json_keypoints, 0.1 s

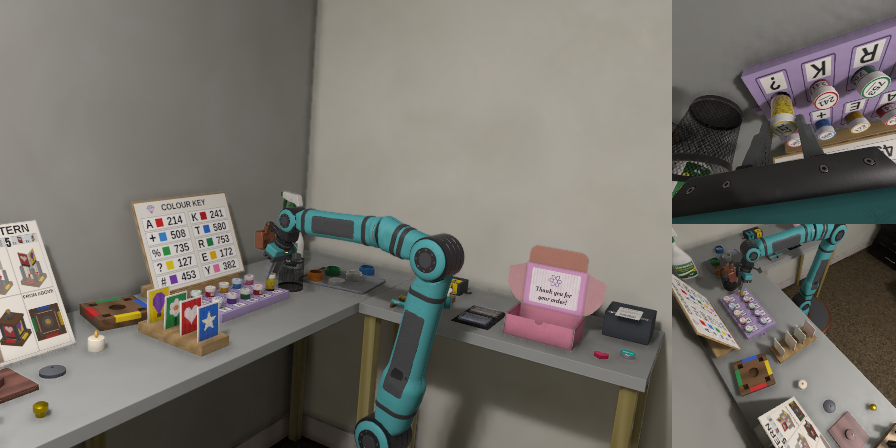R 572 76 1024, 40 8 -91, -20 98 0, 34. Camera -1062 1256 1609, 73 -65 -19, -66 -75 7
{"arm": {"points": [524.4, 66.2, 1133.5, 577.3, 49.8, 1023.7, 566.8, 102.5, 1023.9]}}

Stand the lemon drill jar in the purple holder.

{"arm": {"points": [524.4, 66.1, 1130.4, 576.8, 52.7, 1020.6, 567.4, 99.4, 1020.8]}}
